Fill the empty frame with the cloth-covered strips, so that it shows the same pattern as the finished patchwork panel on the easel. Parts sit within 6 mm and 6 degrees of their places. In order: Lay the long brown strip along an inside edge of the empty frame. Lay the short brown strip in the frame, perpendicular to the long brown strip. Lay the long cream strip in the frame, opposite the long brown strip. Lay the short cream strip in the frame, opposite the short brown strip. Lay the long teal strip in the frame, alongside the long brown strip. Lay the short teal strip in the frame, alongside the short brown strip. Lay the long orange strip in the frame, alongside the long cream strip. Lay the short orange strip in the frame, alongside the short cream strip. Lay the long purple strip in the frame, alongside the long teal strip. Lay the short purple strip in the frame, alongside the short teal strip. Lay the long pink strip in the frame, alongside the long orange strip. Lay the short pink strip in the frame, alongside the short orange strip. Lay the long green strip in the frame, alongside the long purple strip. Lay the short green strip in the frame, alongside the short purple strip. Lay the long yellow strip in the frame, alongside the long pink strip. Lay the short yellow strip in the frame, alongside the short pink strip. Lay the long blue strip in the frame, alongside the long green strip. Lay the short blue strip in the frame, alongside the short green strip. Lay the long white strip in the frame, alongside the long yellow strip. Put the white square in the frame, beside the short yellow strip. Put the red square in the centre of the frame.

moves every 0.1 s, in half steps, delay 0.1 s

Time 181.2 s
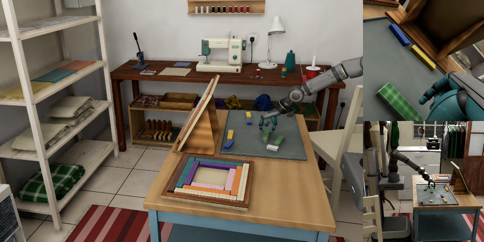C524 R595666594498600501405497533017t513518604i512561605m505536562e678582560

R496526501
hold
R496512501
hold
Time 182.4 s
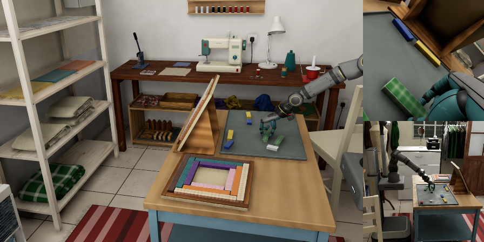C524 R595670593498600501406498533011t513522605i513556606m505536562e676583561

Rt501512496i502486496m500500497
hold
R494502503t501514496i502486496m500500497
R494492503m500500497
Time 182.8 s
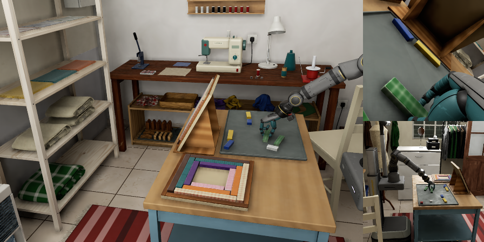C524 R595670593498600501406498533010t513523604i513554605m505536559e676583561

R492478500
R486460491500500503500m500500497e546480479
R474446478
R449448454500498506500
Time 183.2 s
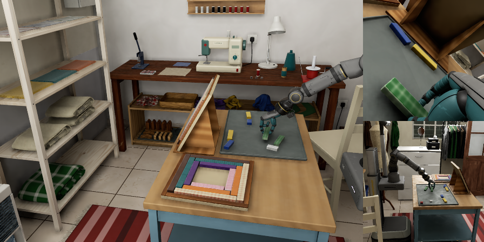C524 R594666593497600501406497533010t513523604i513553605m505537556e677582560

R425458431501498507500t501512497i502488496m500500498
R407476412501498510500
R400490401502498511500m500501498
R399498397502498511500i502489497
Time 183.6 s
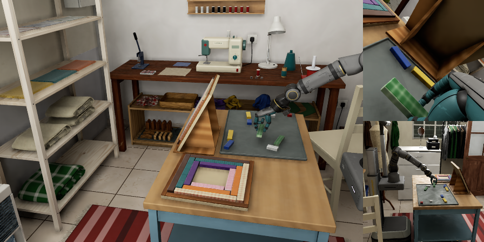C524 R583659582493600502405493532010t513523604i513553605m505537554e673577554

R398502396502496511500
R398502396502498511500
R401502396502498511500
R401498396504498513500t501511497
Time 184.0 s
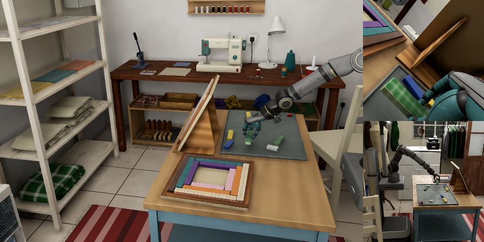C524 R568659566488599503405488530010t513523604i513554606m505538553e658574544

R399498397504498513500t501510497
R398496398505498512500i501489497
R398496401505498512500i501490497
R396494400505498512500
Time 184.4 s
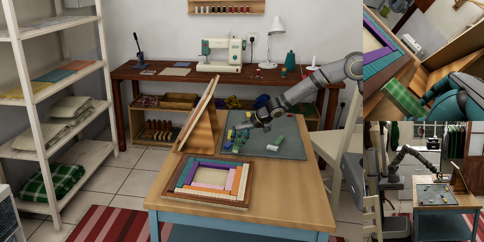C524 R552659549482598505406481529010t513523604i513554606m505538553e644575528

R396496400505496512500
R396498400505496512500t501512497i502488496
R398502398505496512500t501513497
R398504398505496512500
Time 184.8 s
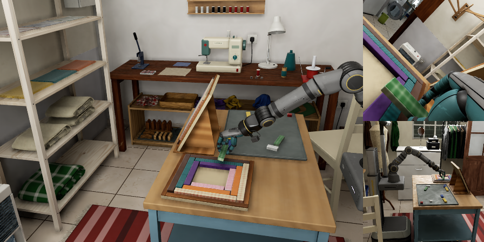C524 R536658533476597506407475527010t513523604i513553605m505538553e634581514

R399508400505496512500t501514496i502487496
R407512409504496510500
R421518421505498509500t501513496
R440522441504498507500t501513497i502488496
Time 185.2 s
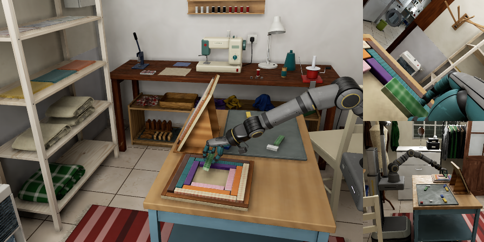C524 R521659517470595507408469525010t513523604i513553605m505538553e627591504

R456526459t501512497
R472520479
hold
hold
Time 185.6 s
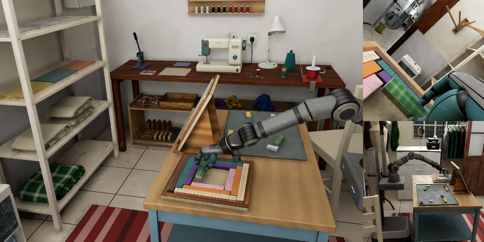C524 R515662511468594509409467525010t513523604i513553605m505538553e623599499

Rt501513496
R492504500
hold
R492508500500498500500
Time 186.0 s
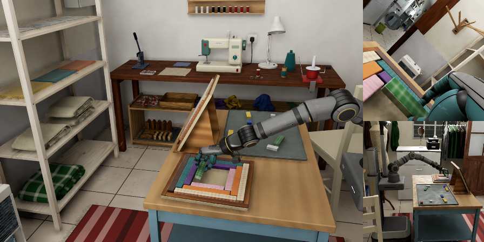C524 R515662511468594509409467525010t513523604i513553605m505538553e623600498

R491514503t501514496i502487496
R493522504
R493528504
R493528501
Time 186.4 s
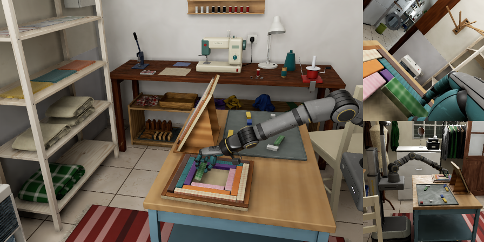C524 R515665511468594508409466524010t513523604i513554605m505538553e622601498

R492526500
R492518500t501507498i501493498
Rt500499500i500499500
R493508501i500501500
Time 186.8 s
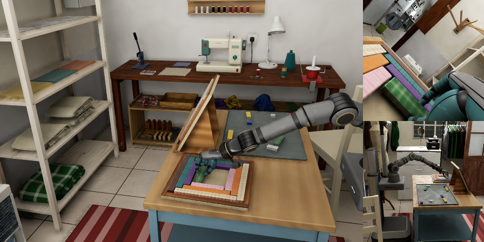C524 R515668511467594508409466524010t513523604i513554605m505538553e622603498

Rt500499500i500502500
Rt500499500i500502500
R490504501t500497500i500503500
Rt500496500i500503500
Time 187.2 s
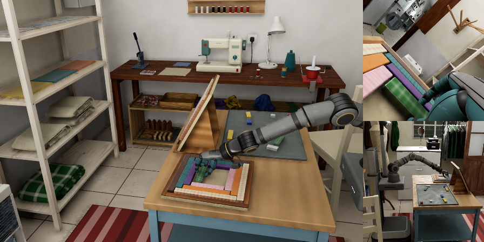C524 R515668511467594508409466524013t513521604i513556606m505538553e622603497

Rt500495500
hold
Rt500496500
R492502500t500496500
R492500500t500496500
R484498501
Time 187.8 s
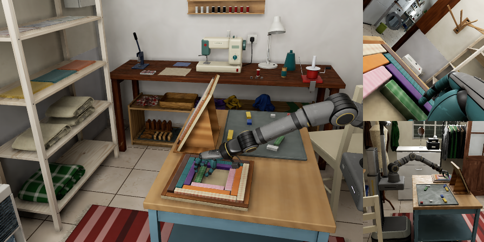C524 R515668511467594508409466524018t513518604i513559606m505538553e621603498

R473500503
R467502506t500502501i500501500m500499503
R467502506t500503501m500500505
R474502505m500500505
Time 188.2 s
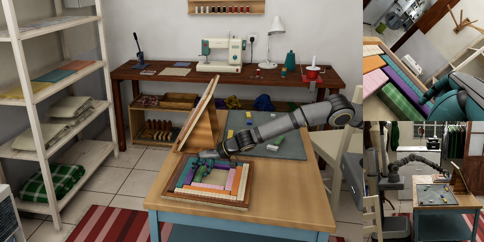C524 R512667511468594508409467524020t513516604i513559606m505537554e620604499

Rm500500505
Rm500499503
Rm500500501
Rt500502500
hold
Rt499503499m500500501
hold
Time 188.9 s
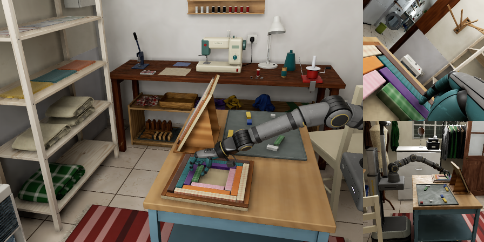C524 R511667512467594508409466524019t513517605i513560606m505537559e619606501

hold
R492506500t500503499
hold
hold
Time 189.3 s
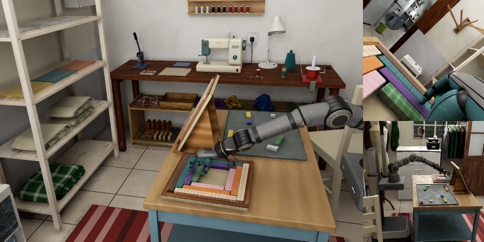C524 R511667512467594508409466524018t513518604i513560606m505537560e619606501

hold
R499502499499498499500
R503498497
R506484497500500497500t500502500
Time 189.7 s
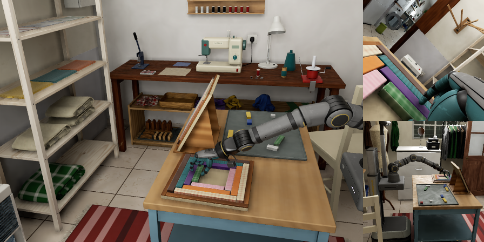C524 R512667512468594508409467524016t513520604i513560606m505537560e620605501

R506468503t500500501
R525460521503504494500t500499501m500500501
R549458541506508492500m500500502
R577466562510510488500t500499500
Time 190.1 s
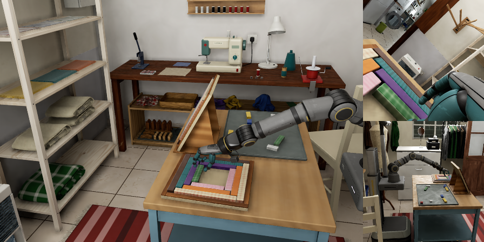C524 R515662513469595509409468525016t513519604i513560606m505537561e622601501

R596478577510512485500
R606490587512514483500
R611496591511514482500
R611500591511514482500
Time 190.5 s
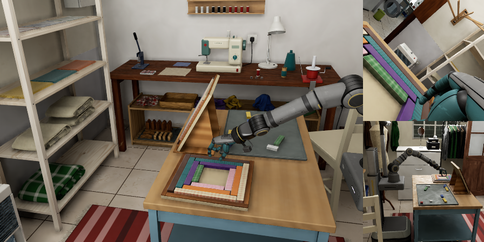C524 R531658525477596516408473529017t513519604i513560606m505537562e630588499

R613502592511514482500
R613502592511514482500
R613502592511514482500
R611502593511514482500
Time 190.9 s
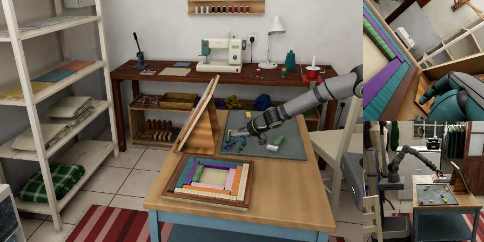C524 R550658539486596523409479535017t513519604i513560606m505537562e638579499

R612504595511514482500
R611504596511514482500
R611504596511514482500
R610504595511514482500
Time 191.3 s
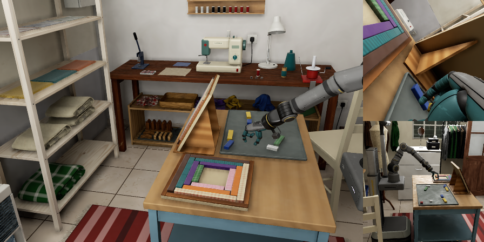C524 R570658553497596529410485540017t513519604i513560606m505537562e646574500

R610506595511514482500
R608510596509514481500
R605514593509514481500
R596520586508514482500
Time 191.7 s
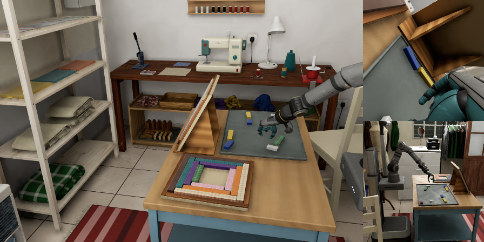C524 R592659569510594533412492547017t513519604i513560606m505537562e652569503

R582526574506512486500
R559530557505508487500
R535532541503506492500
R515526525
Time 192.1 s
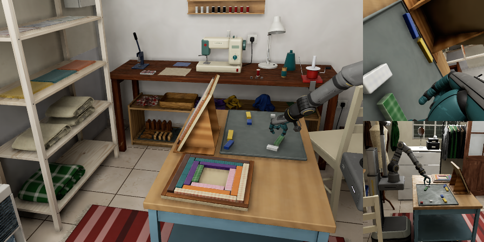C524 R604662578518592535414497552017t513519604i513560606m505537562e652569504

hold
hold
hold
R494504508
hold
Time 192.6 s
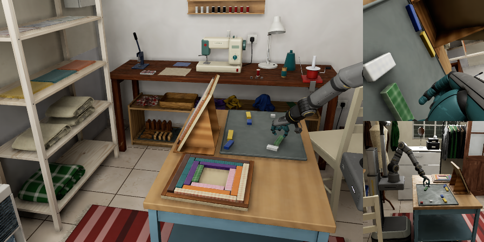C524 R606664579519592535415498553017t513519604i513560606m505537562e650571504

R494510508501500499500
R494522508
R494530508
R493534507
R494532505
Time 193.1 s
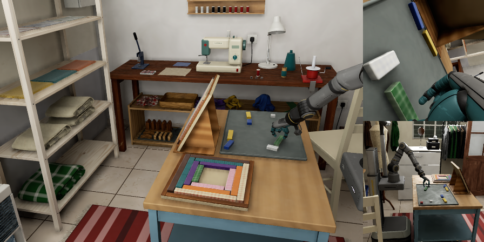C524 R606666579520591535415498553017t513519604i513560606m505537562e647572503

R496528504
R497520506
hold
hold
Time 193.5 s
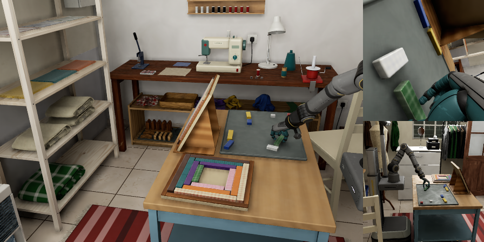C524 R606670579520591536415498553017t513519604i513560606m505537562e643575501

hold
Rt500505500i500494500
hold
Ri500494500
Rt500500499i500497499
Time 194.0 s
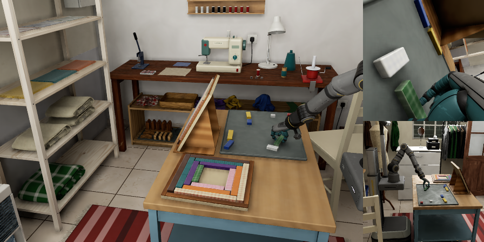C524 R606670579520591536415498553012t513522604i513557606m505537562e642576501

Rt500505499i501493498
Rt501510497i502489496m500500497
Rt501514496i502487496
hold
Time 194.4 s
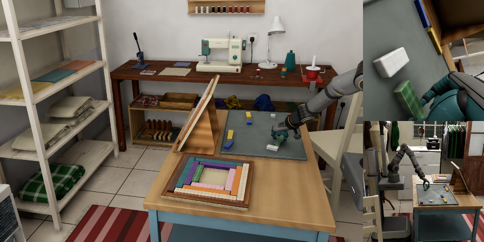C524 R606670579520591536415498553011t513522604i513554605m505537562e642576501

R494498505m500500497
R493484507
R486466502501494499500t501512497m500500497
R476450495500482497500m500500497
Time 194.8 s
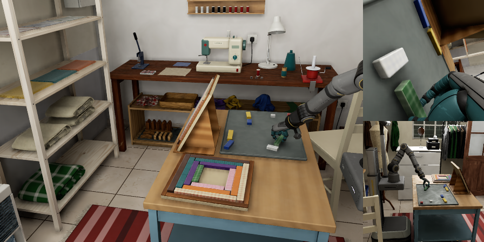C524 R606670579520591536415498553009t513523604i513554605m506537558e643575502

R460448483500470494500
R443458471499460493500
R429470462499454490500m500500498
R422478455499450490500
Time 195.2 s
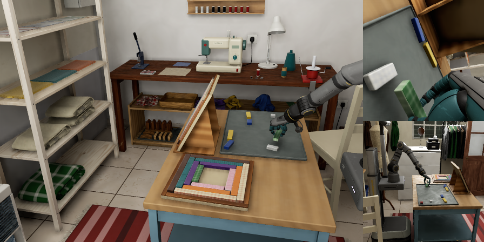C524 R602661576517591538409500541010t513523604i513554605m506537555e654568507

R421482450497450491500
R421486447499448493500
R422490442497448491500m500501499
R423494438499448493500
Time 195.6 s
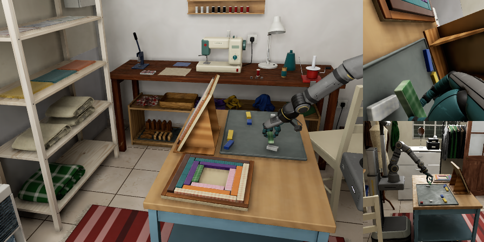C524 R589659565510591541401506511010t513523604i513554605m506537553e658566518

R423498438499448493500
R423500438499448493500
R423502438500448492500
R422502436500448492500
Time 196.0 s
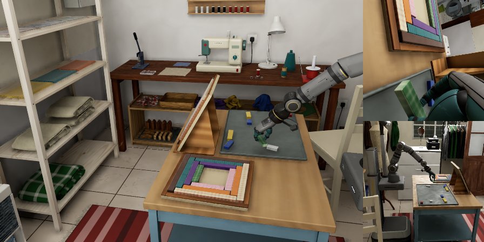C524 R577658556503590543402511483010t513523604i513554605m506538553e655568523

R420502435502448493500
R422504436502450493500
R422502436502450493500
R423502438502450493500
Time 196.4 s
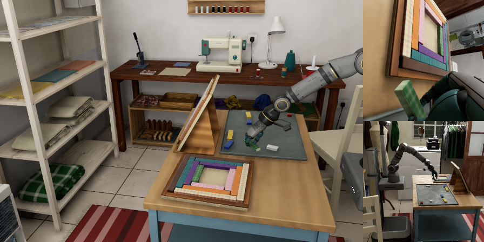C524 R566658547496590544410516459010t513523604i513554605m506538553e650571527

R423502438503450494500
R422502439503450494500
R420504438504448496500e473522506
R422504439504448496500
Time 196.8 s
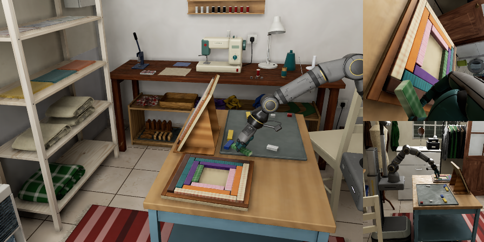C524 R554658537487589543426521436010t513523604i513554605m506538553e643577531

R422506439504450496500
R422506439506450497500
R420510440507450496500
R420512440507450499500
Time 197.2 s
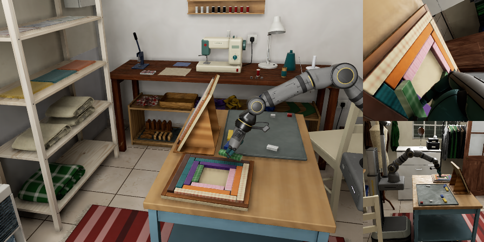C524 R542659527478588541447525419010t513523604i513554605m506538553e633586532

R428518449507456499500
R442522461504466499500
R458520479503478500500
R474514489
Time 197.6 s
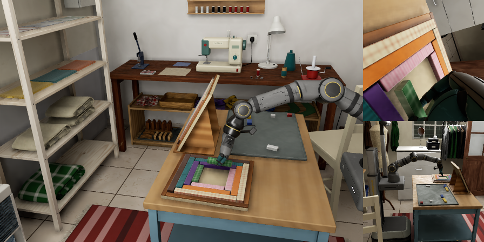C524 R532661518470587538470529409010t513523604i513554605m506538553e623599529

hold
hold
hold
hold
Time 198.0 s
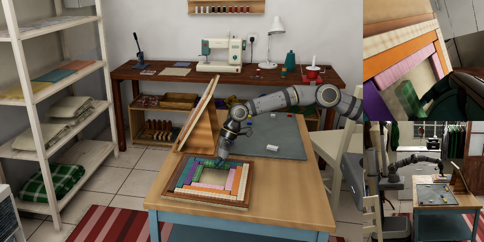C524 R529663516467587537474529408010t513523604i513554605m506538553e621603528

R487506501499498499500
R486514502
R486522502
R487526501
R489526502
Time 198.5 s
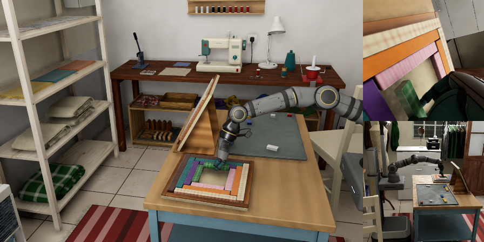C524 R529665516468587536475529408010t513523604i513554605m506538553e621604528

R490522501t501509498i502491498
R489514502t500503499i500497499
Rt500499500i500501500
Rt500499500
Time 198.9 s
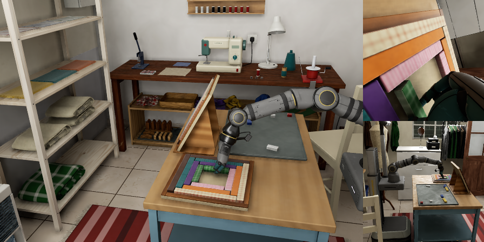C524 R529668516468587536475529408011t513523604i513555605m506538553e620605528

Rt500498500i500502500
Rt500498500i500502500
Rt500497500i500503500
Rt500498500m500500501
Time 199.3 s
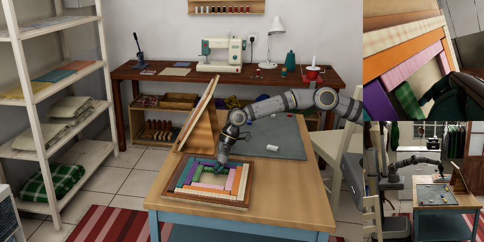C524 R529668516467587536475529408014t513520604i513557605m506538553e620606528

Ri500502500m500499505
R491498503m500498506
R493496504i500501500m500499506
R494494514m500500505
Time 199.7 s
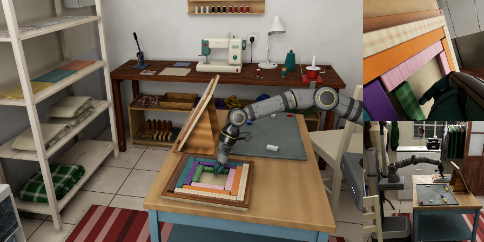C524 R529668516467587536475529408016t512519604i513559605m506536557e620605528

R496496523m500501504
R496500525m500500502
R496502523m500500502
R492502515499500499500
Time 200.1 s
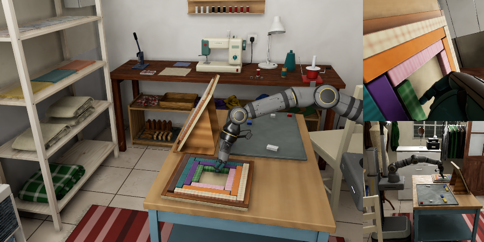C524 R530667519467587536475529408017t512519604i513560605m506536562e621604530

hold
hold
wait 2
R489502497
R488502490
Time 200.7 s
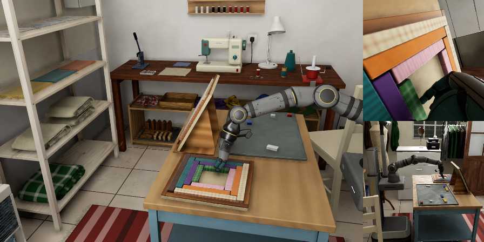C524 R530667520468588536475529408017t512519604i512561605m506536563e621604531

R486500488i500498500
R488494492i500499500
R490480498499504499500
R495464507497508497500
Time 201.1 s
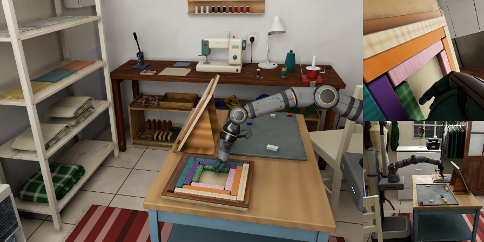C524 R530667519468588536475529408017t512519604i513560605m506536563e621604530

R508458526492520494500
R521460546489532491500
R533472565486542488500
R540480572483548488500
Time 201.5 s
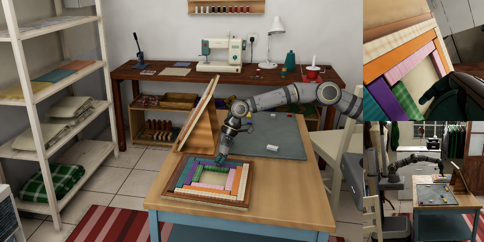C524 R532661522473589536468527409017t512519604i513560605m506536563e623600531

R544490577483550488500
R547494580482550489500
R545498581481548491500
R544500582482548492500
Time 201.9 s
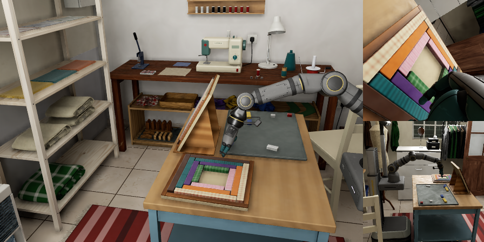C524 R541658533488594533446522419017t512519604i513560605m506536563e629593536

R539502586480548494500
R533502589480548494500
R528500592480548496500
R522500594480548496500
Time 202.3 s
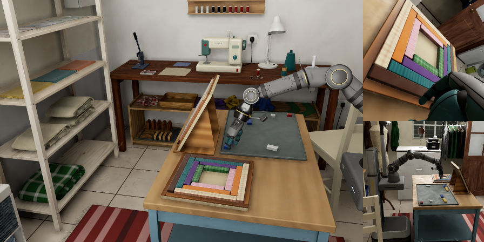C524 R549658546499597525426516434017t512519604i513560605m506536563e635588541

R518500595480550499500
R512502598479550501500
R505502599480548502500
R500502600481548504500
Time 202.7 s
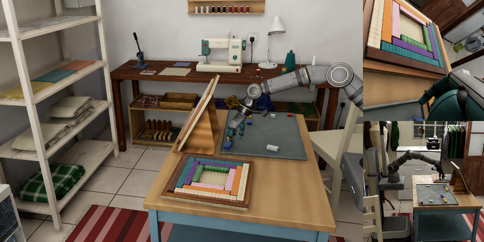C524 R554658560506599513411511456017t512519604i513560605m506536563e639588545

R495502600480548505500
R491502602481548506500
R489506603481548506500
R488508601483548508500
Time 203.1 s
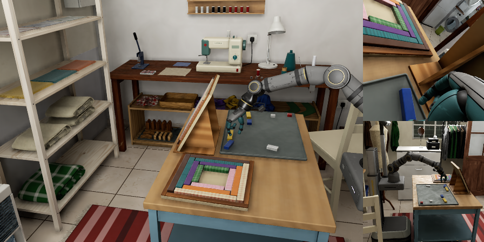C524 R554658576505600500402505480017t512519604i513560605m506536563e639592550

R489514600483548511500
R488522593484546512500
R489528576487540509500
R489532553490530507500
